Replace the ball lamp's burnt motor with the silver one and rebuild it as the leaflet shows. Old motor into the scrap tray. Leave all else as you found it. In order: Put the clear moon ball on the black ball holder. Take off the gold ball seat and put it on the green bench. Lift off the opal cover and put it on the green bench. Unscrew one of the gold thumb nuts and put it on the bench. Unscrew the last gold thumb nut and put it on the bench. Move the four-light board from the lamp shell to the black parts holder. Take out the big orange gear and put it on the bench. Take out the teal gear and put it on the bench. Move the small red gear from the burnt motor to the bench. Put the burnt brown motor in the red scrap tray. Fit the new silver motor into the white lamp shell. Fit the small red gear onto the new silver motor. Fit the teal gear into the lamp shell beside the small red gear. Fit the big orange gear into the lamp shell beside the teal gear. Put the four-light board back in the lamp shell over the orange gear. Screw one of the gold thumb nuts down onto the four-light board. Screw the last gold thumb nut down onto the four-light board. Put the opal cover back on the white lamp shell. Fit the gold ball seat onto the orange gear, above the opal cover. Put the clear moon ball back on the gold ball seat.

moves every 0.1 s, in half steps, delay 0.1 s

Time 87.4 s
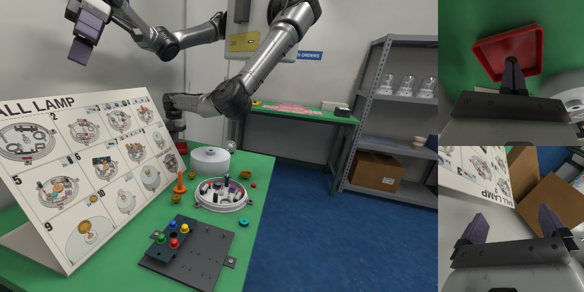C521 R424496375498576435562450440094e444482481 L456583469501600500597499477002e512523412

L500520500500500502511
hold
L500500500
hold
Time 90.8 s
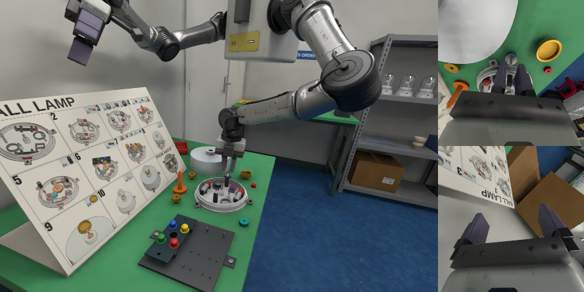C521 R424496375498576435562450440094e444482481 L515584412500600500597500477019e572502366

L498500500
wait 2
L500514500
L500528502
L500526504
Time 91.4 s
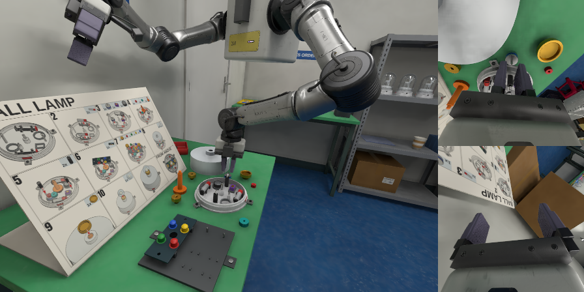C521 R424496375498576435562450440094e444482481 L515585412500600500597500477019e572503366

L500514502500500500481
hold
L500502498
L500502500
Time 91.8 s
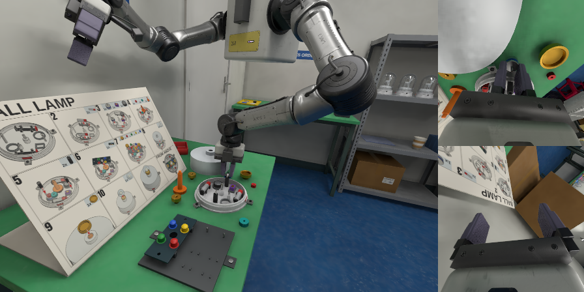C521 R424496375498576435562450440094e444482481 L515588412500600500597500477019e572505367

hold
hold
hold
hold
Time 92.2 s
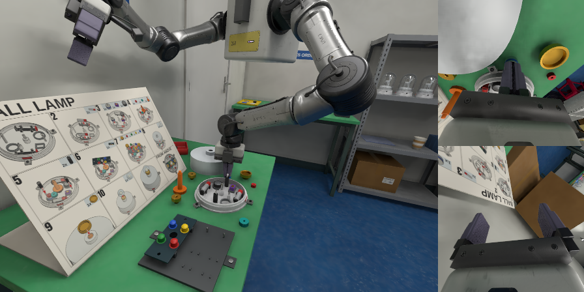C521 R424496375498576435562450440094e444482481 L515589412500600500597500477003e572505367

hold
L500488500
L500476500
L500464498
L500456496
